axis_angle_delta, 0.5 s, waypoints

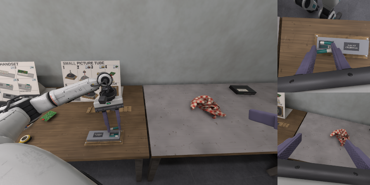R 426 -186 370, 70 46 -54, 56 -83 1, 128. L 349 286 71, -27 -23 -93, -65 76 0, 43. Base. Head 27 39. Camera 146 39 547, 69 35 -63, 45 -89 0

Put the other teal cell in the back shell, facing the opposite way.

right position: 0.0 0.0 0.0
left position: -1.3 -0.3 -1.2; rotation: 0.00 0.00 -1.00 12.0; gripper: 3.3
base: 0.0 0.0 0.0
head: 0.1 -0.1
